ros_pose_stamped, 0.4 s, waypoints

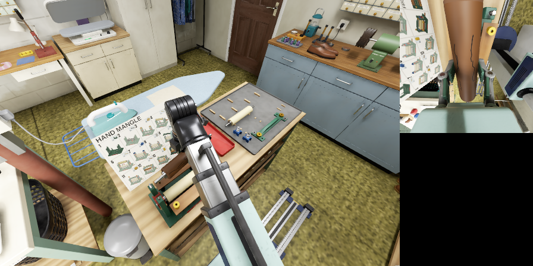R 174 514 253, 0 0 -100, 13 -99 0, 46. Base. Head 50 50. Camera 4 229 778, 41 49 -77, 77 -64 0
pose: {position: {x: 0.1742, y: 0.5136, z: 0.2529}, orientation: {x: -0.998, y: -0.064, z: 0.001, w: 0.000}}
gripper: {position: 0.0462}
base: {forward: 0.0000, left: 0.0000, turn_left: 0.000}
head: {pan: 0.874, tilt: 0.874}

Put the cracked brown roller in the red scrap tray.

pose: {position: {x: 0.3037, y: 0.5711, z: 0.2592}, orientation: {x: -0.946, y: -0.324, z: -0.002, w: -0.001}}
gripper: {position: 0.0194}
base: {forward: 0.0001, left: 0.0000, turn_left: 0.000}
